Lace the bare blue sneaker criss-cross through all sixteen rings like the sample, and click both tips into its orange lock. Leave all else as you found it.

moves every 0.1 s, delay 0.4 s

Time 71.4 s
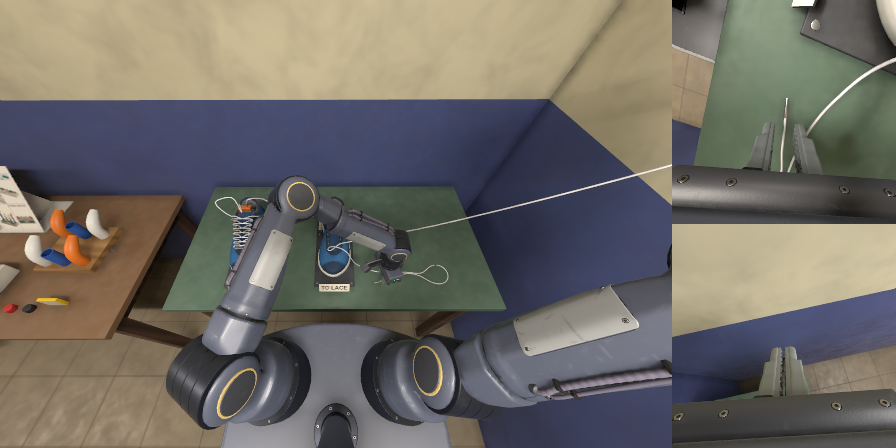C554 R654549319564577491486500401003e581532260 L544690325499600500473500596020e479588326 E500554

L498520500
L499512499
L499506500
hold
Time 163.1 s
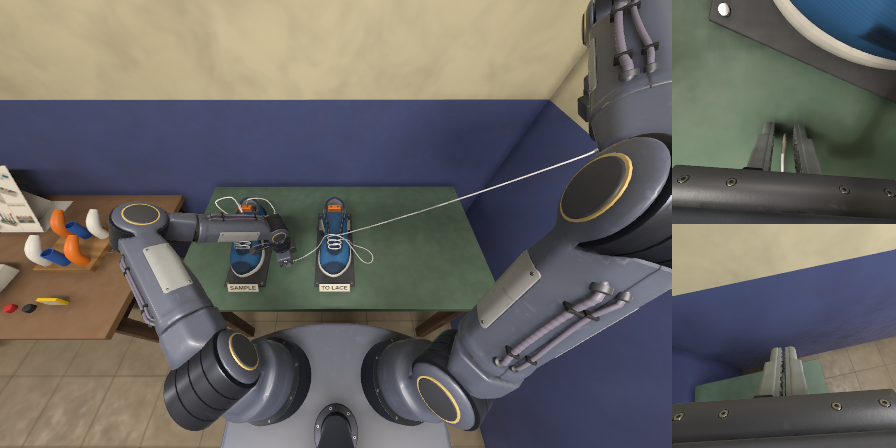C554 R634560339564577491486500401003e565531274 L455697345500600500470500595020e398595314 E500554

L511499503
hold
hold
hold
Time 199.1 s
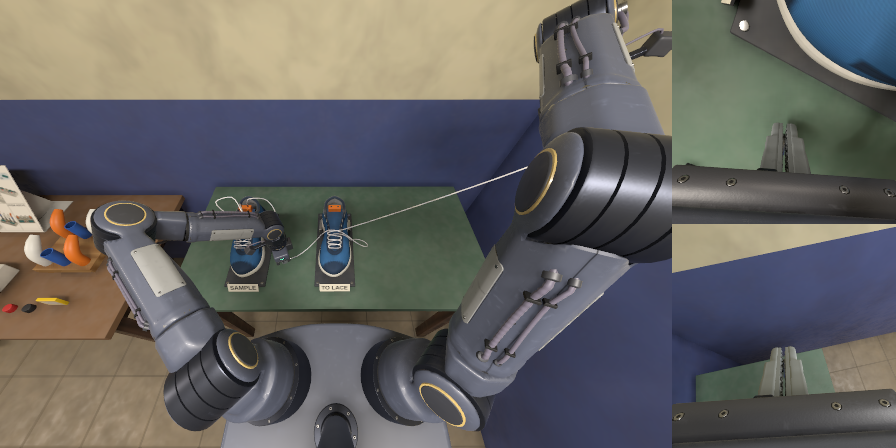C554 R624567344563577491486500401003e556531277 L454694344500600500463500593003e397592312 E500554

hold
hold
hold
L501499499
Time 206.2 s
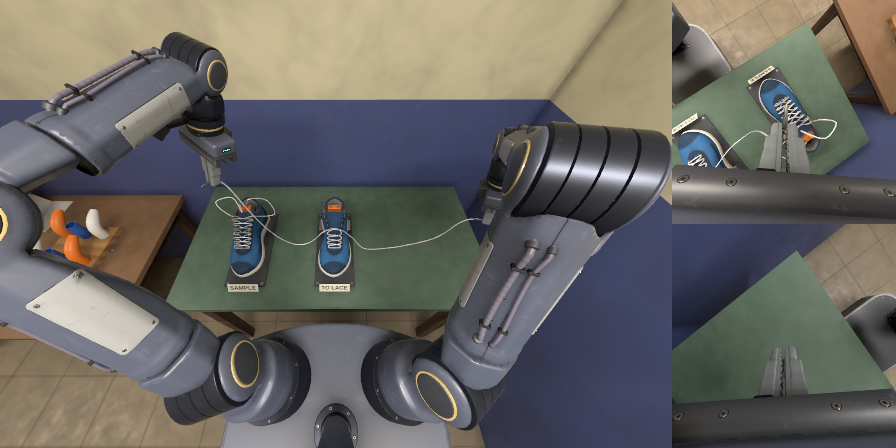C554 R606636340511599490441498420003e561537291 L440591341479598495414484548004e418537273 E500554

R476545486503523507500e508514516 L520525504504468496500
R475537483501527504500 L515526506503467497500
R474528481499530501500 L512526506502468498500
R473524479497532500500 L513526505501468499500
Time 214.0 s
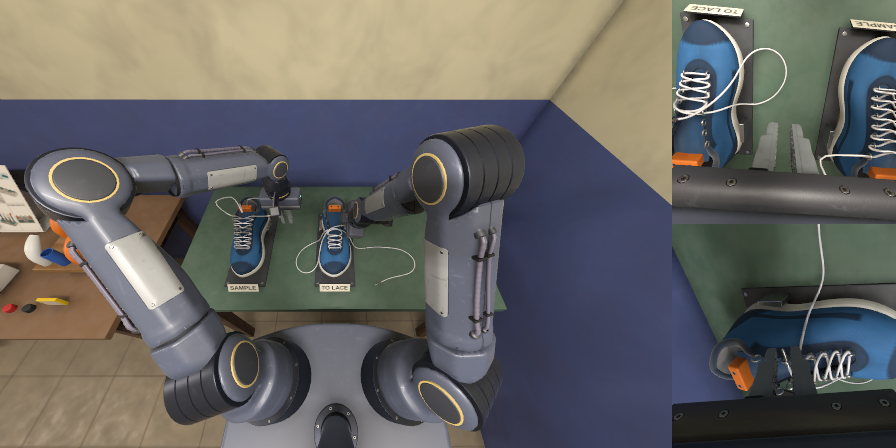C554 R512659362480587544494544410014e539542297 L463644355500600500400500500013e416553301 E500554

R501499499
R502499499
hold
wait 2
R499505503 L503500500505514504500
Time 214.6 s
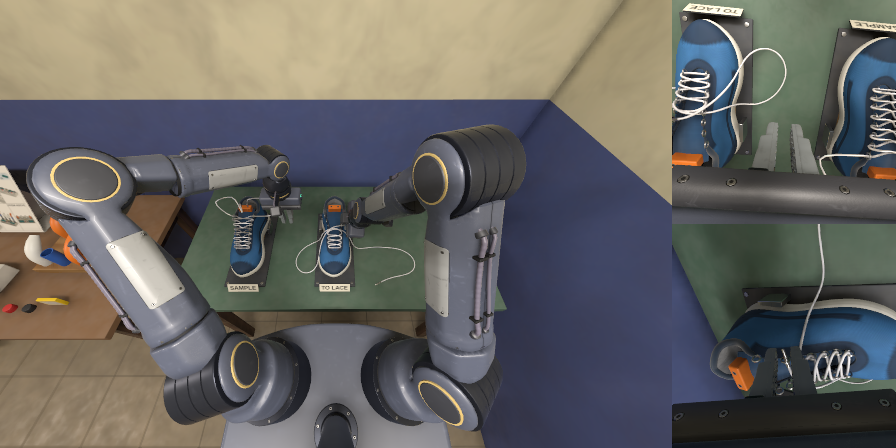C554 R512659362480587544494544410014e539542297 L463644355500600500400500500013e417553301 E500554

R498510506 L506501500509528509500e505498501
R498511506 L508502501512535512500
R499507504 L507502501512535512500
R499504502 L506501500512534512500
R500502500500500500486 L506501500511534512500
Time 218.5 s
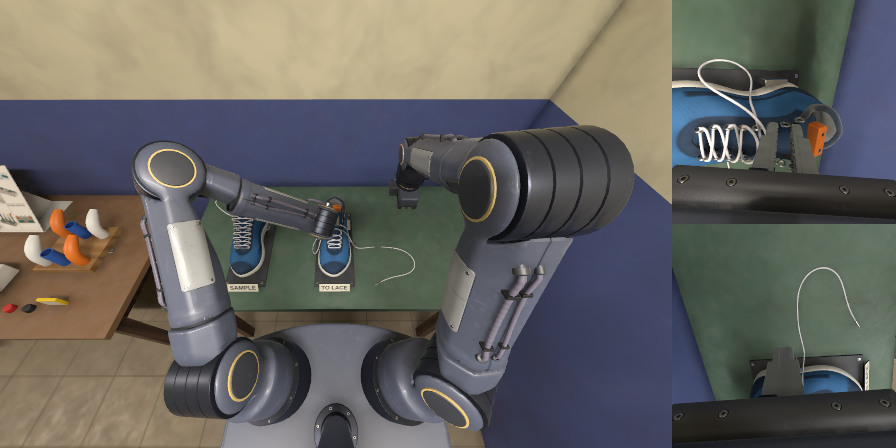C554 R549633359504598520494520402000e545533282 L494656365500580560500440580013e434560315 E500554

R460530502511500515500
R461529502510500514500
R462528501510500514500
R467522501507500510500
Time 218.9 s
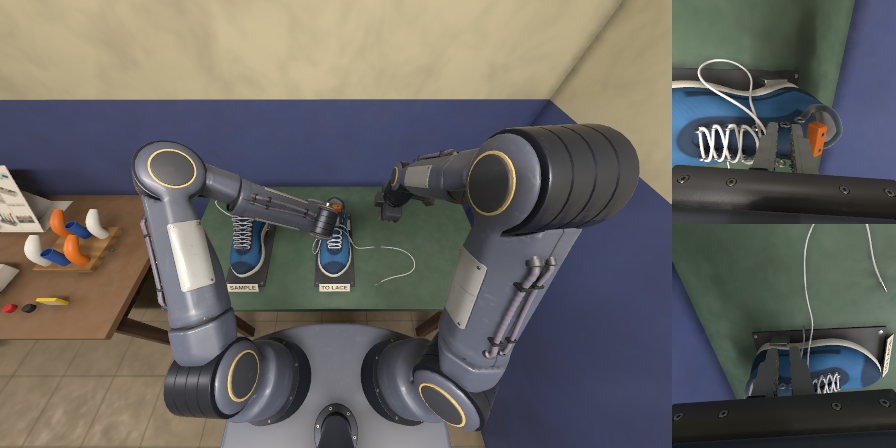C554 R534645361484593533489532406013e552535288 L494656365500580560500440580013e434560315 E500554

R471516501505500507500
R481508500
R493502499
hold
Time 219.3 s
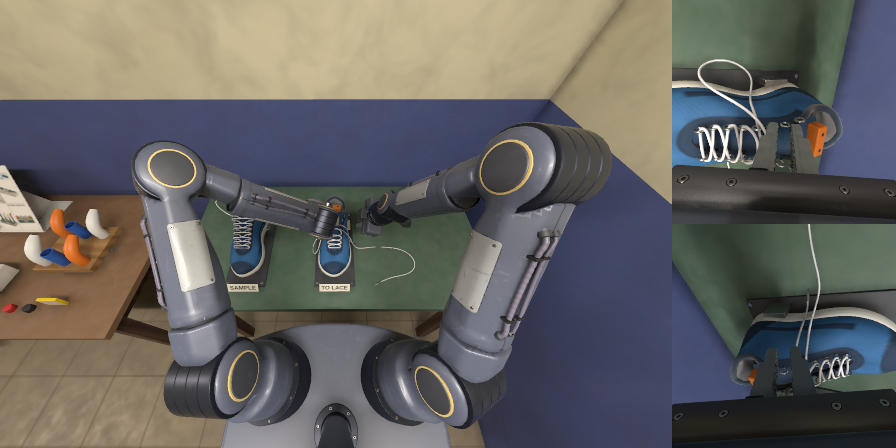C554 R519658362468583545482541411013e564544301 L494656365500580560500440580013e434560315 E500554

hold
R498505502
R496509505
R496510505
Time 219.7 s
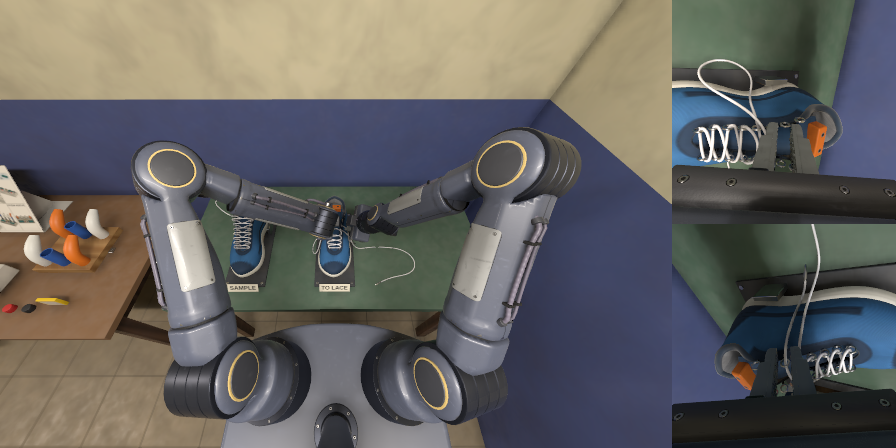C554 R513661362464581547480543412013e564548304 L494656365500580560500440580013e434560315 E500554

R497507504
R498505502
hold
R499500499
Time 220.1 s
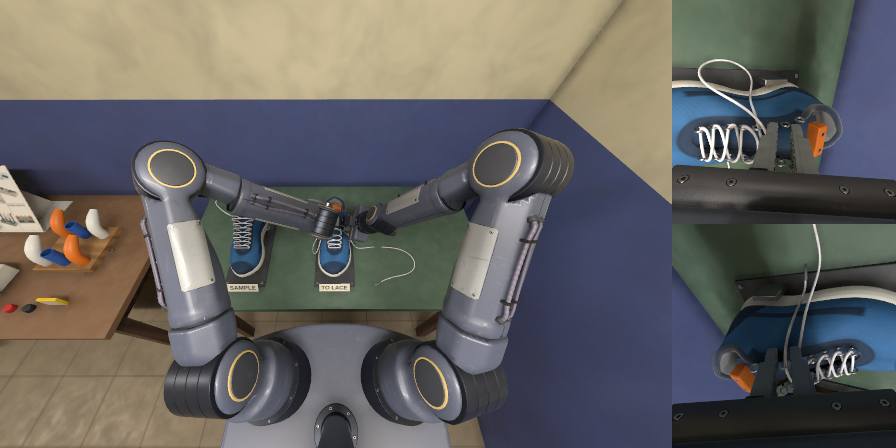C554 R511663363464581547481543412013e564550308 L494656365500580560500440580013e434560315 E500554

R499500499500500500493
hold
hold
hold
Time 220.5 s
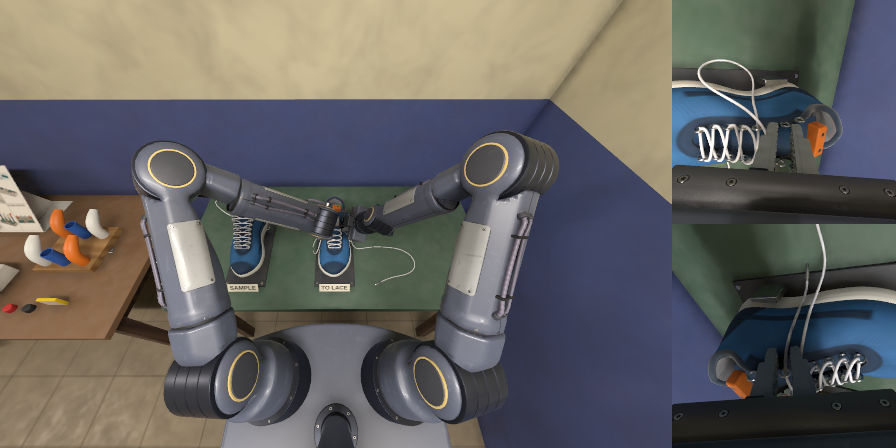C554 R511665365464581547480543412013e563551309 L494656365500580560500440580013e434560315 E500554

hold
hold
hold
hold
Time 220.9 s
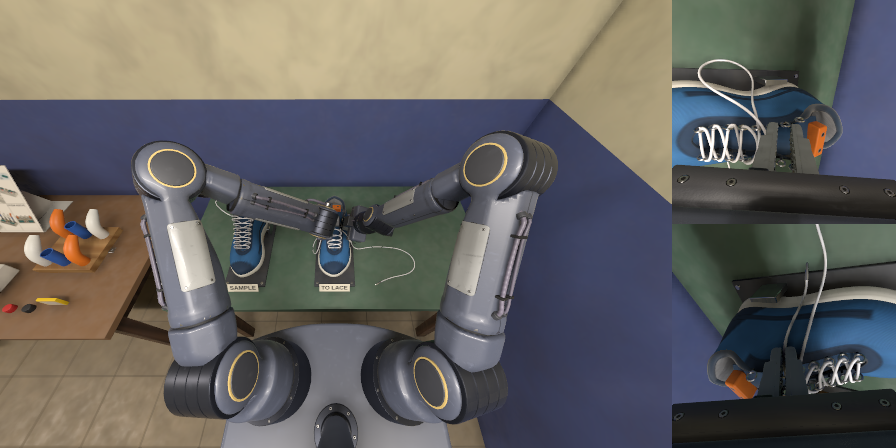C554 R510665365464581547481543412003e563552309 L494656365500580560500440580013e434560315 E500554

R511496500499500499500
R522493500498499498500
R527491502494498495500
R525491503491498493500
R522489505490498491500
R522490504489498490500e462490491
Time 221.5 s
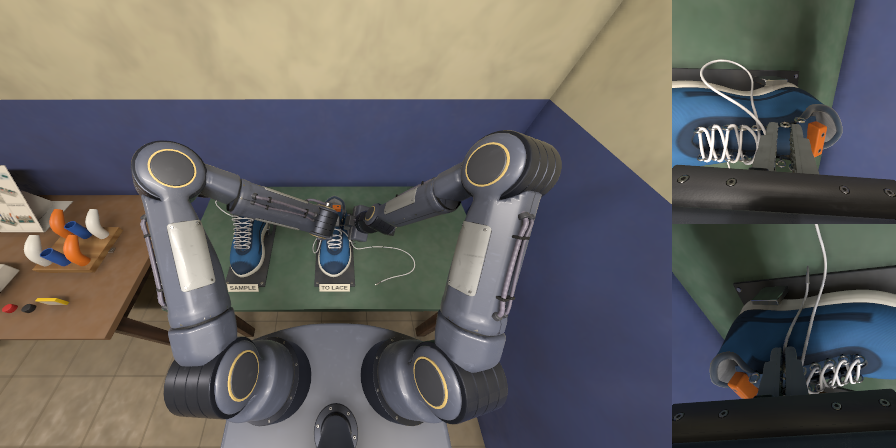C554 R516664365466582545482541411003e565550307 L494656365500580560500440580013e434560315 E500554

R522490505487497489500
R521490505486497488500
R523490506486497487500
R523490505486497487500
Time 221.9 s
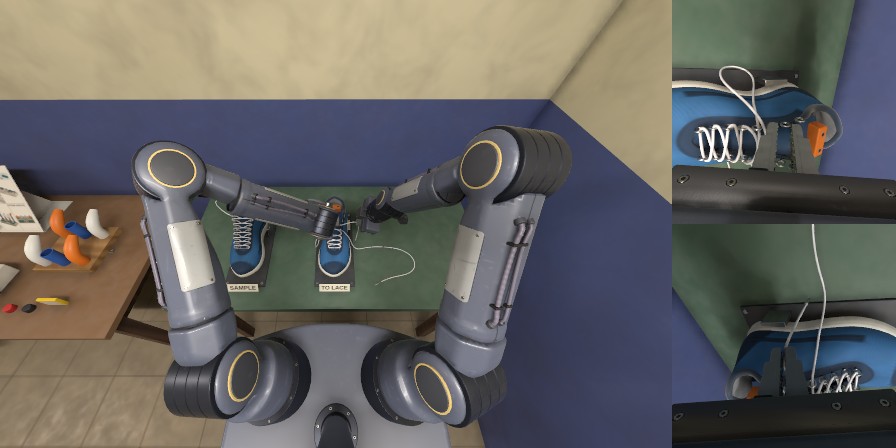C554 R526660367475592531490529405003e554544302 L494656365500580560500440580013e434560315 E500554

R522490505486497488500
R521490505487498489500
R513494503491499493500
R505498500
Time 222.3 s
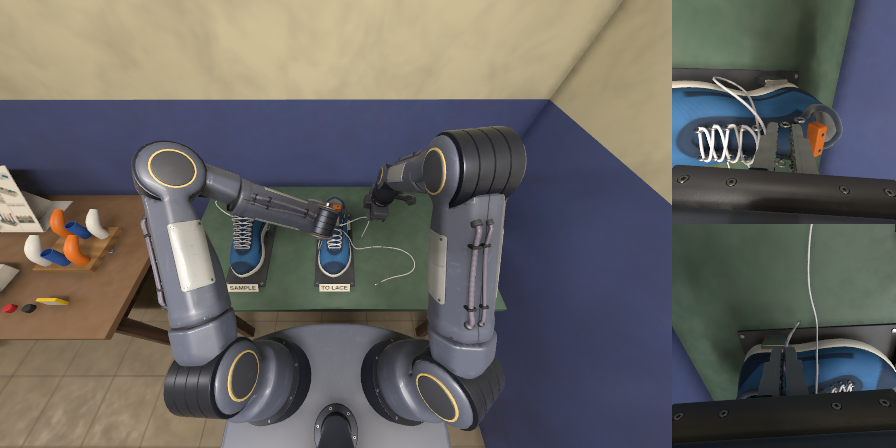C554 R535656370491599510498510401003e543546303 L494656365500580560500440580013e434560315 E500554

hold
hold
R500499499
hold
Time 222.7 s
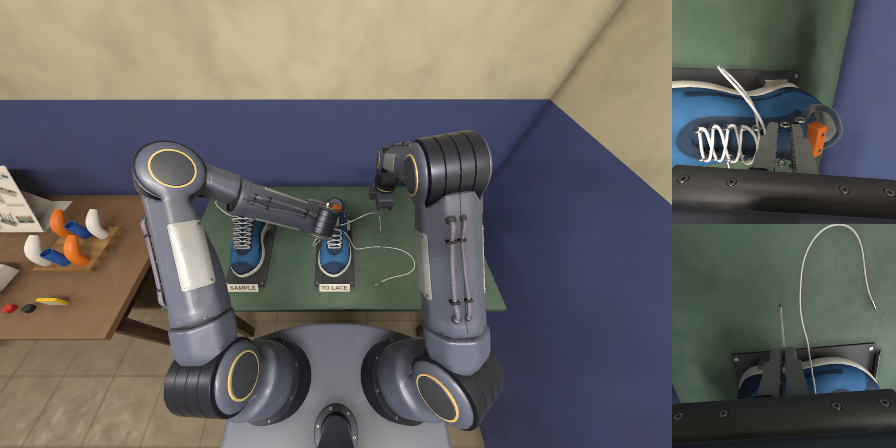C554 R540654371500600500500500400003e539550307 L494656364500580560500440580013e434560315 E500554

hold
R499499499
hold
hold
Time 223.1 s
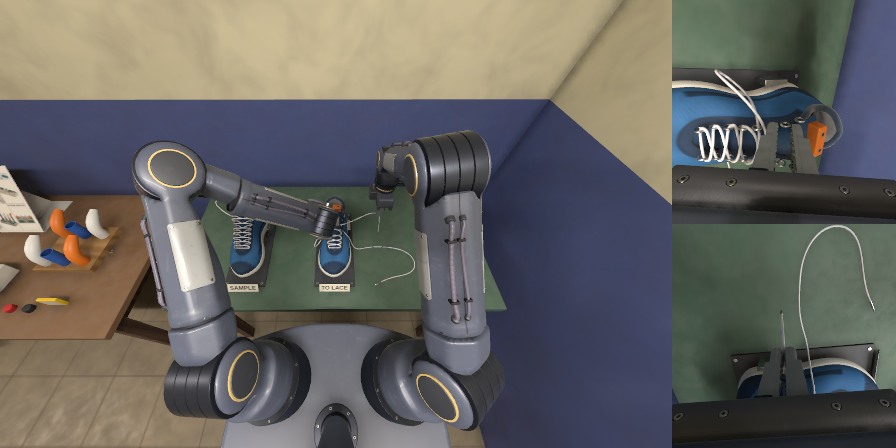C554 R540654371499600500499500400003e539550307 L494656364500580560500440580013e434560315 E500554

hold
hold
hold
hold
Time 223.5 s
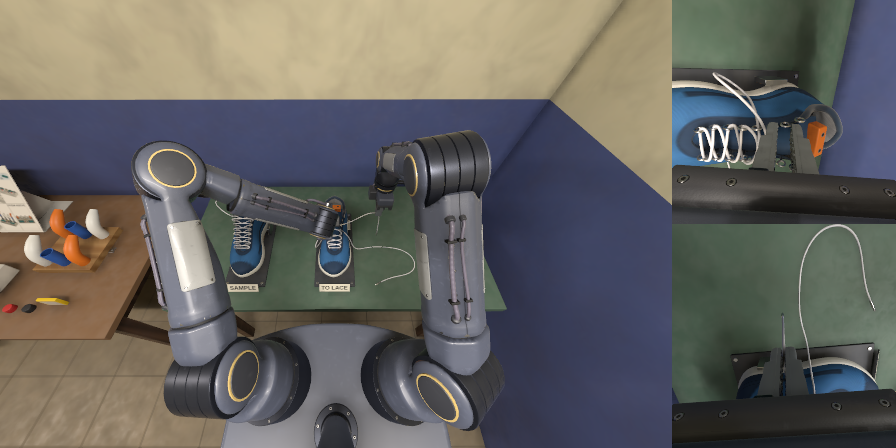C554 R540654371499600500499500400003e539550307 L494656364500580560500440580013e434560315 E500554

hold
hold
hold
hold
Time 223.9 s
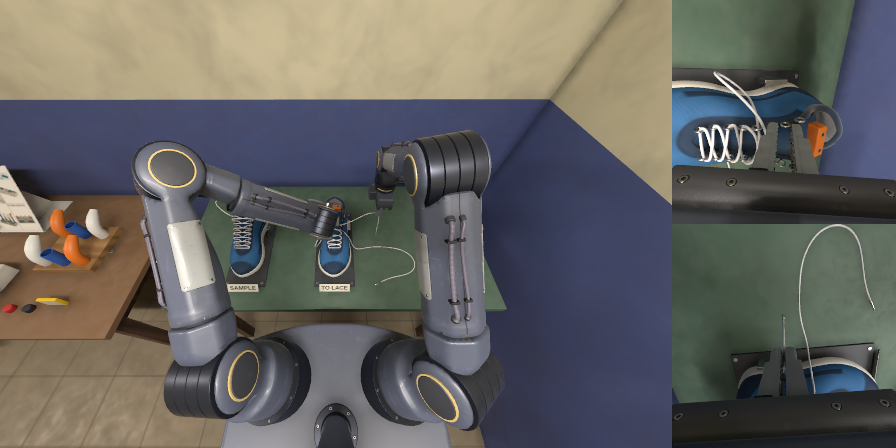C554 R540654371499600500499500400003e539550307 L494656364500580560500440580013e434560315 E500554

R502512502
R503525506500500499500
R504531512e495523520
R503528516e496525521
R503526519e499527521
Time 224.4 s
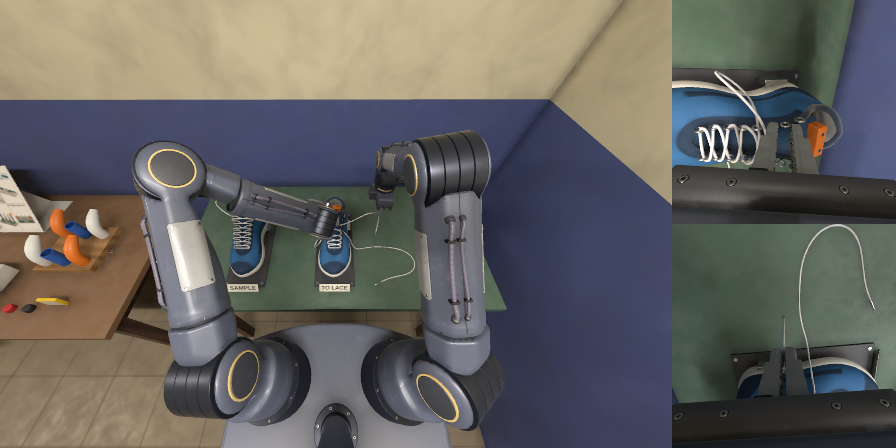C554 R540654371499600500499500400003e539550307 L494656364500580560500440580013e434560315 E500554

R502526520e500529521
R503526522e501532521
R503526524e502534521
R502526525e503536520
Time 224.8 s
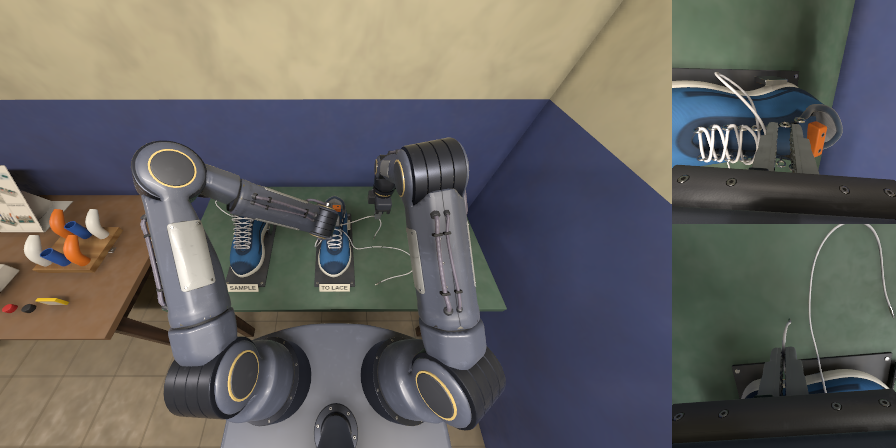C554 R541668378500600499500499400003e538561316 L494656364500580560500440580013e434560315 E500554

R501526525e502539519
R501526524
R502525524
R502526525
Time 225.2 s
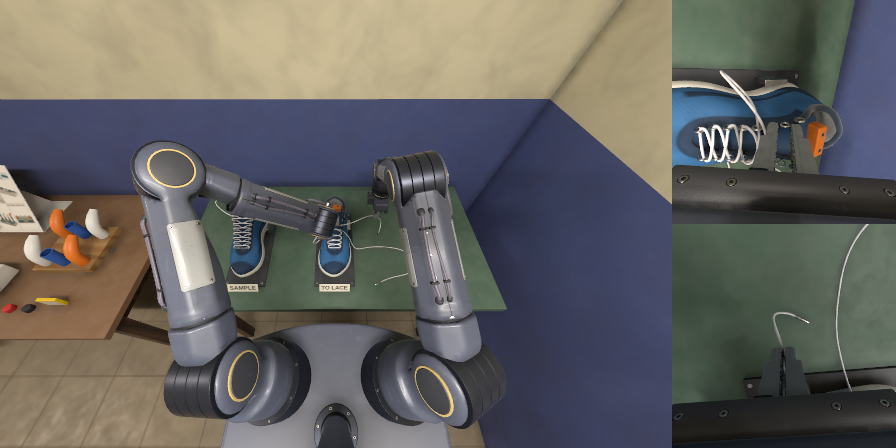C554 R542679388500600499500499400003e539574324 L494656364500580560500440580013e434560315 E500554

R502524523501500500530
R501516514
R500505505
hold
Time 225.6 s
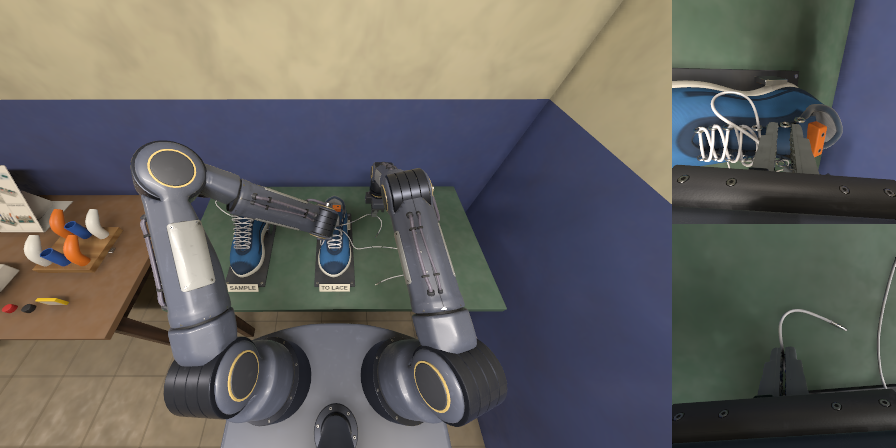C554 R543689397500600499499499400003e541591331 L494656364500580560500440580013e434560315 E500554

hold
hold
hold
hold
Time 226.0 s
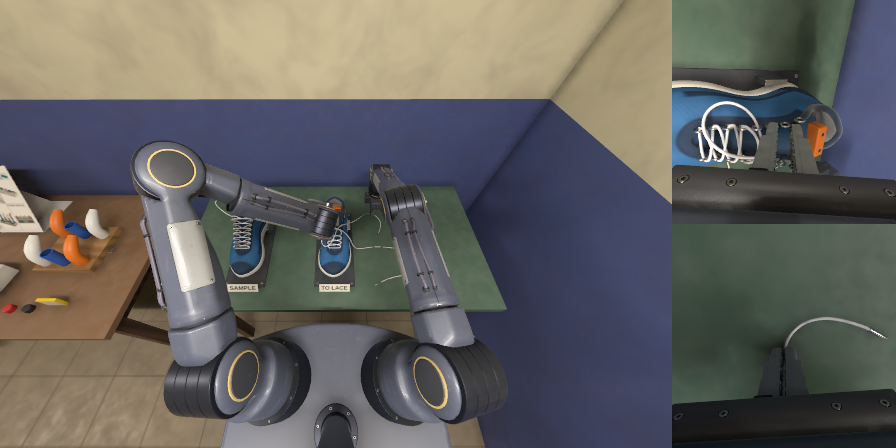C554 R543694402500600500499500400020e542599332 L494656364500580560500440580013e434560315 E500554

R500496499
R500477499
R500460498
R500466499
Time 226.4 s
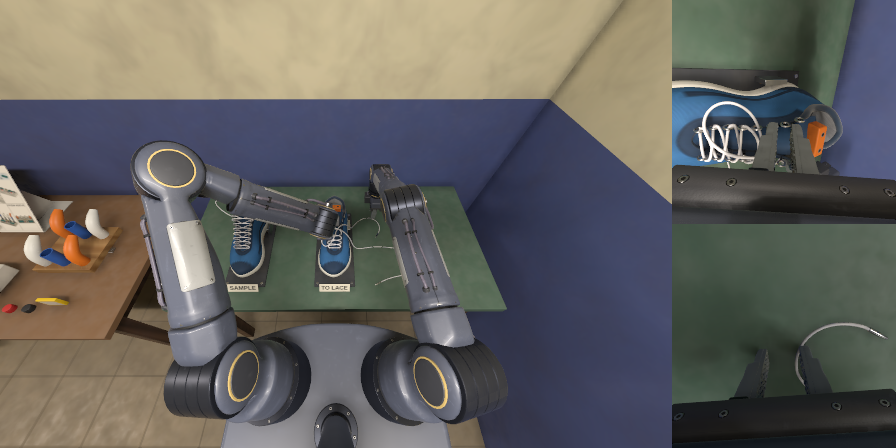C554 R543694402500600500499500400033e542599332 L494656364500580560500440580013e434560315 E500554

R500487498
hold
hold
hold
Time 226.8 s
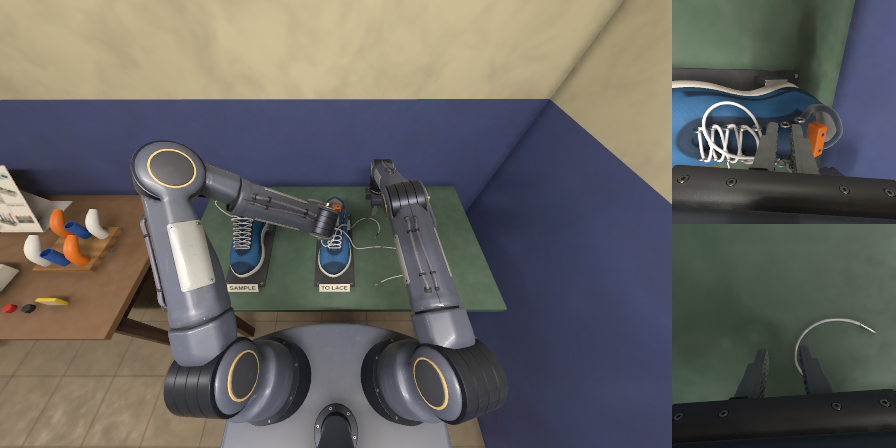C554 R543684402500600500500500400033e542591331 L494656364500580560500440580013e434560315 E500554

hold
hold
hold
hold
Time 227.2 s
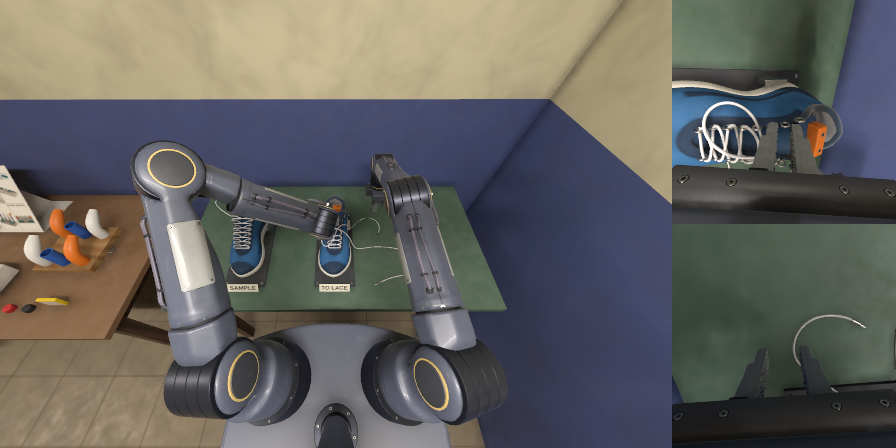C554 R543683402500600500499500400033e542591331 L494656364500580560500440580013e434560315 E500554

hold
hold
R501498494500512500487
R502498489500525500500
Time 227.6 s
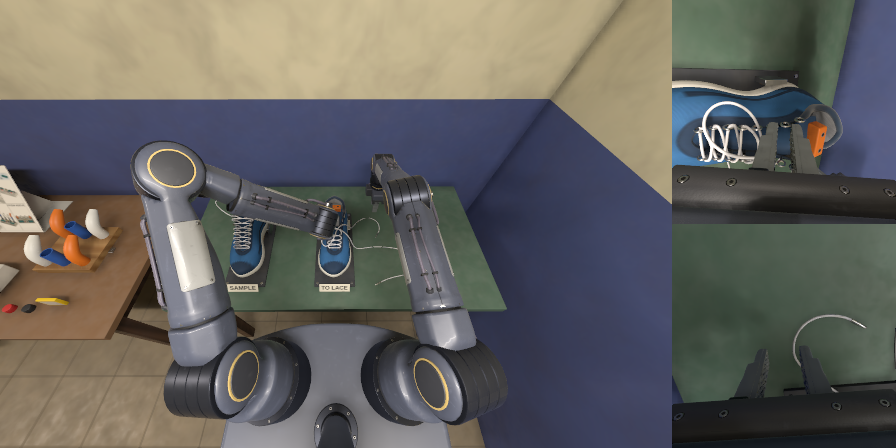C554 R543683402500600500499500400033e542591331 L494656364500580560500440580013e434560315 E500554

R502497487500530500500
R503497487500532500500
R503498487500532500500e491490495
R503498487500531500500e490491495
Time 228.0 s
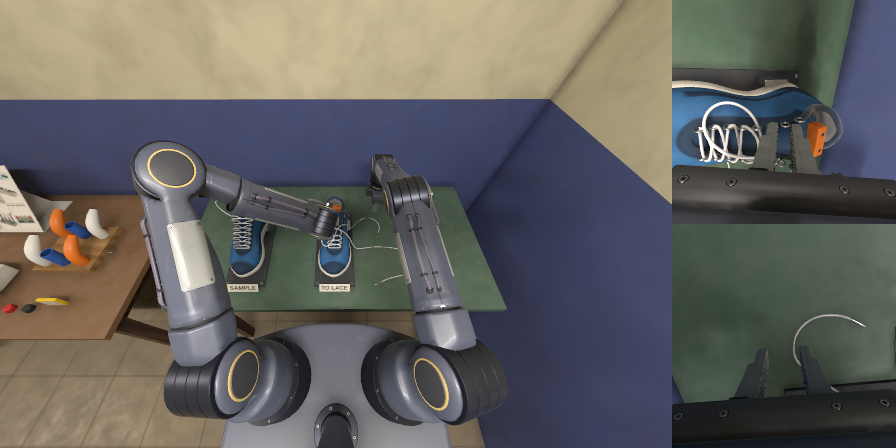C554 R543683400500600500483500401033e541589330 L494656364500580560500440580013e434560315 E500554

R502498487500531500500e490492495
R502498487500531500500
R502498487500531500500
R503498487500532500500
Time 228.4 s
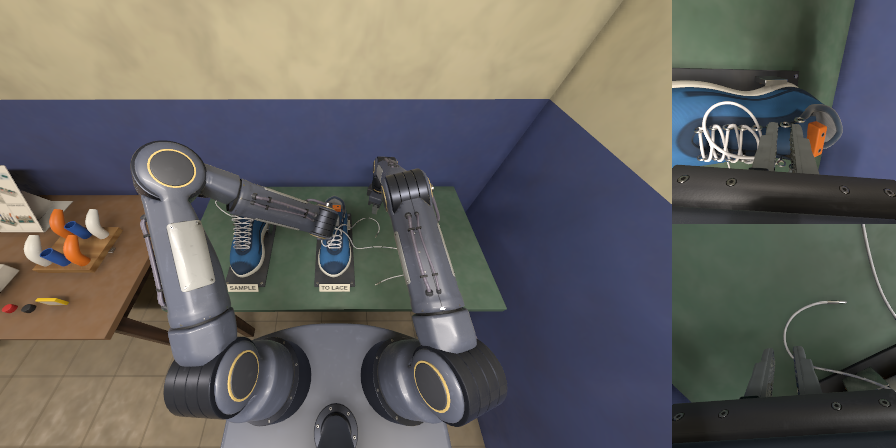C554 R544683396500600500446500416020e537583328 L494656364500580560500440580013e434560315 E500554

R503499487500531500500
R502500487500531500500
R502500487500531500500
R502501487500531500500e489499496
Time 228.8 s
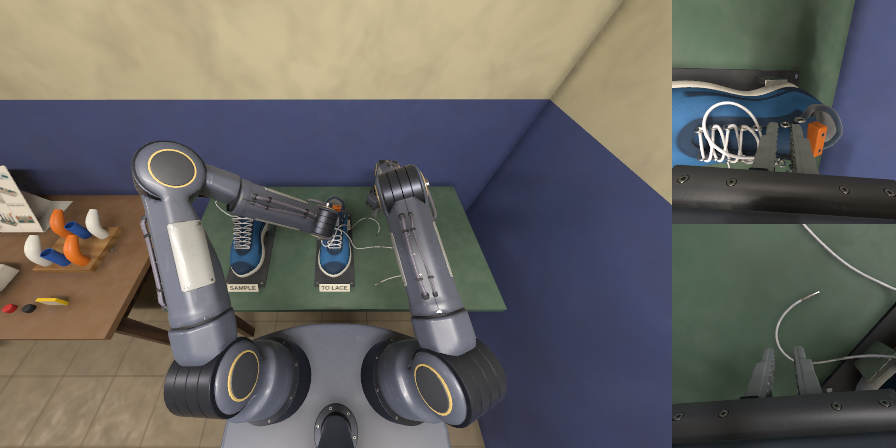C554 R545682390500600500412500453020e534580326 L494656364500580560500440580013e434560315 E500554

R503503488500530500500e489501497
R502505487500530500500e490502498
R502506488500529500500e491502498
R502508489500527500500e492505499
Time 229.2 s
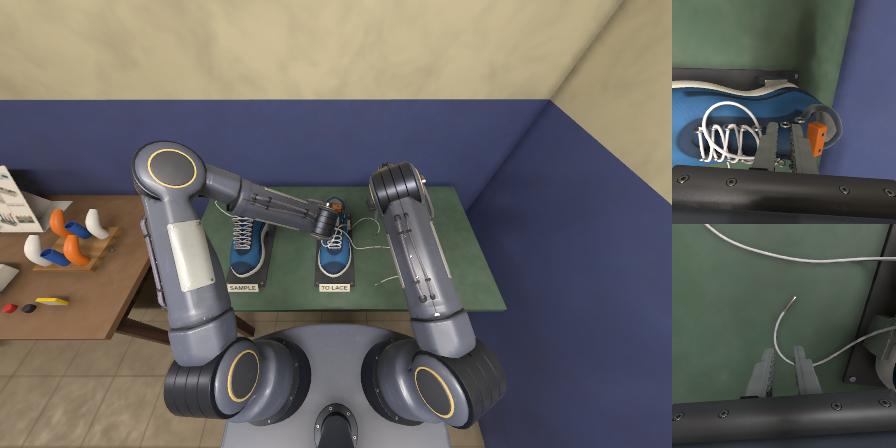C554 R546682386500600500400500496020e530577324 L494656364500580560500440580013e434560315 E500554

R502513490500523500500e494508501
R502517492500517500500e496511503
R501512496500509500500e498509503
Re500504502
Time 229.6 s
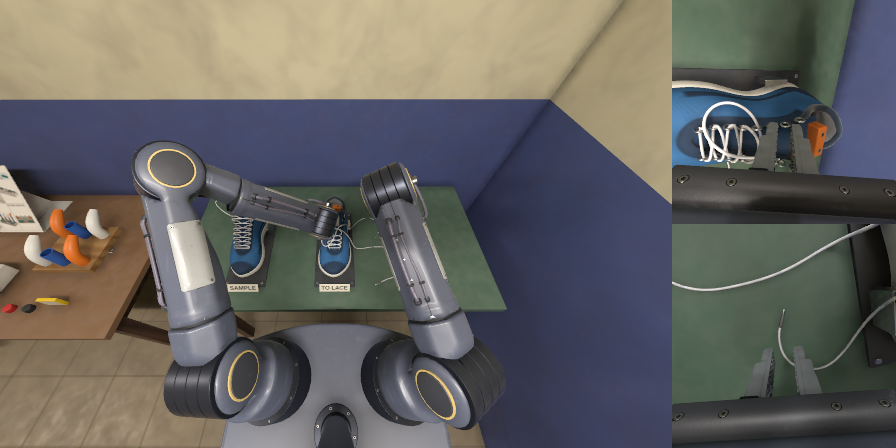C554 R547685381500600500407500537020e526578323 L494656364500580560500440580013e434560315 E500554

hold
hold
R500510499
R500520499
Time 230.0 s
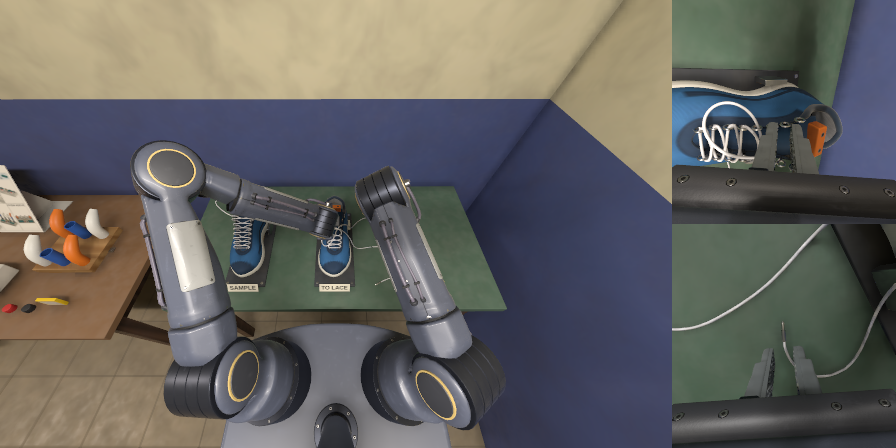C554 R548690379500600500414500552020e525580323 L494656364500580560500440580013e434560315 E500554

R500520499
R500511500
R500505499
R500503499
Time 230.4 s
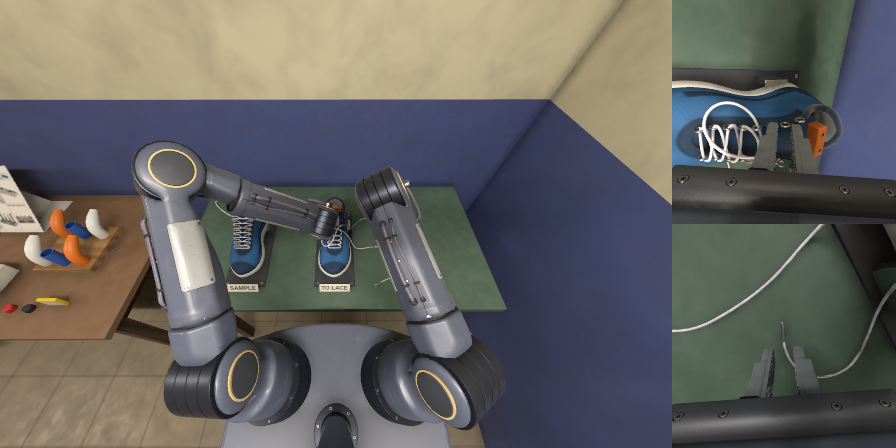C554 R548693379500600500414500551020e526583325 L494656364500580560500440580013e434560315 E500554

hold
hold
R500499499500500501480
hold
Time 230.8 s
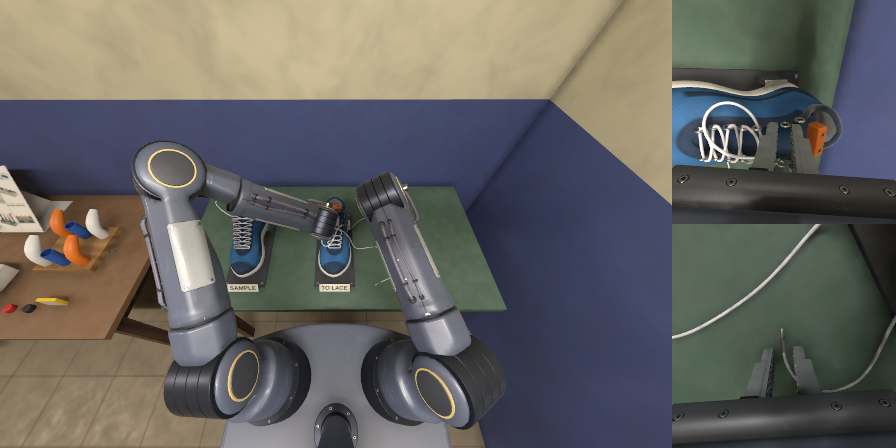C554 R548698379500600500414500551020e526586326 L494656364500580560500440580013e434560315 E500554

hold
hold
hold
hold
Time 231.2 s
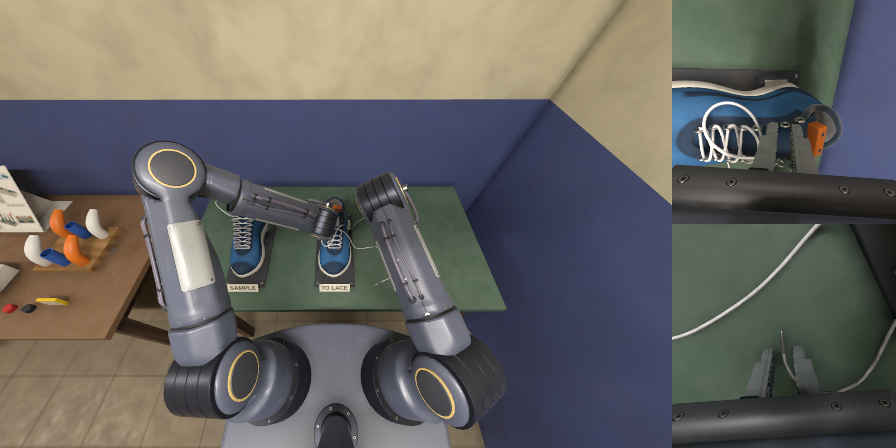C554 R548698379499600500414500551013e527586326 L494656364500580560500440580013e434560315 E500554

hold
hold
R501478498501497500500
R503458497501492500500e497472488
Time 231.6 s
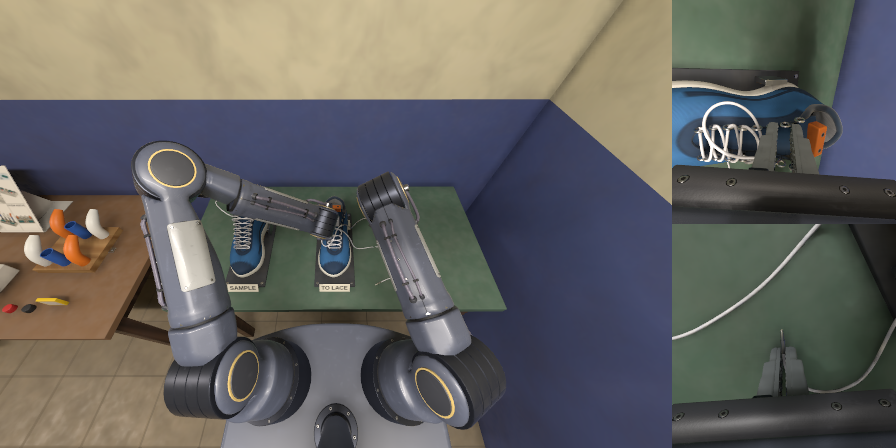C554 R548698379499600500414500551004e527586326 L494656364500580560500440580013e434560315 E500554

R505453495500485500500e502468487
R507461492499479499500e506473489
R508467492500476499500e510474490
R509468491500474500500e511474489
R509471490500473500500
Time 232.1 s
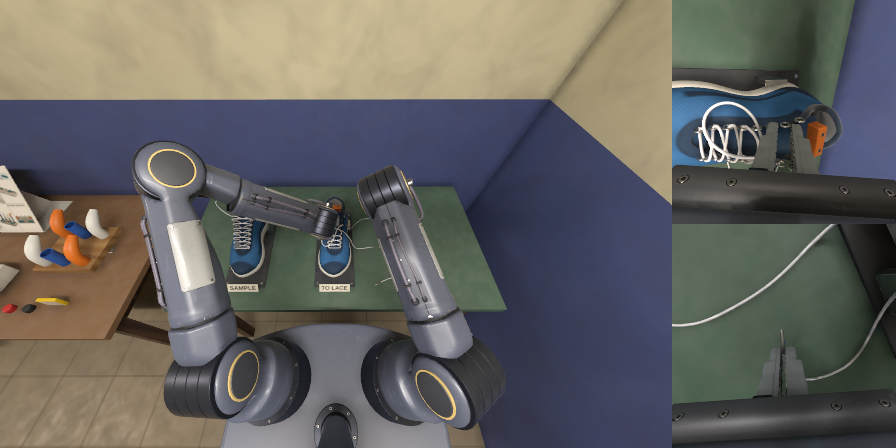C554 R549683378499600500407499538004e527576322 L494656364500580560500440580013e434560315 E500554

R510472490500472500500
R509472489500472500500
R509471489499472499500
R510468488499471498500
